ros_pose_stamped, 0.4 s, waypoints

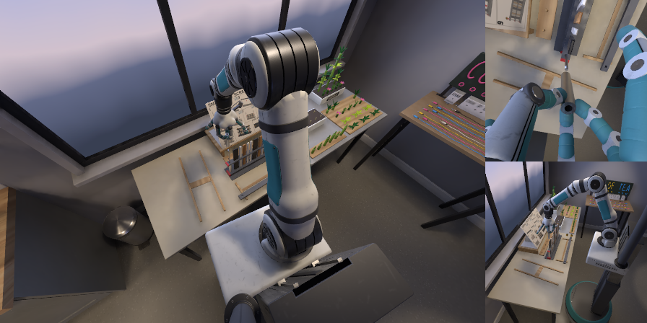R 566 -8 371, 0 0 -100, -87 50 0, 11, tips 0 -12 146, 89 -29 145, 9 13 146, -7 11 146, -100 -32 140. Base. Camera 7 158 1015, 50 -22 -83, -41 -91 0
pose: {position: {x: 0.5663, y: -0.0081, z: 0.3708}, orientation: {x: -0.501, y: 0.866, z: 0.000, w: 0.001}}
gripper: {position: 0.0112}
thumb: {thumb_x: 0.0000, thumb_y: -0.0120, thumb_z: 0.1457}
index: {index_x: 0.0887, index_y: -0.0289, index_z: 0.1450}
middle: {middle_x: 0.0087, middle_y: 0.0127, middle_z: 0.1462}
ring: {ring_x: -0.0074, ring_y: 0.0111, ring_z: 0.1456}
little: {little_x: -0.0997, little_y: -0.0325, little_z: 0.1401}
base: {forward: 0.0000, left: 0.0000, turn_left: 0.000}

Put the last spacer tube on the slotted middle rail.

pose: {position: {x: 0.5660, y: -0.0092, z: 0.3281}, orientation: {x: -0.501, y: 0.866, z: -0.001, w: -0.002}}
gripper: {position: 0.0004}
thumb: {thumb_x: 0.0000, thumb_y: 0.0094, thumb_z: 0.1308}
index: {index_x: 0.0888, index_y: -0.0289, index_z: 0.1449}
middle: {middle_x: -0.0012, middle_y: -0.0079, middle_z: 0.1317}
ring: {ring_x: 0.0025, ring_y: -0.0040, ring_z: 0.1346}
little: {little_x: -0.1005, little_y: -0.0327, little_z: 0.1398}
base: {forward: 0.0002, left: 0.0001, turn_left: 0.000}
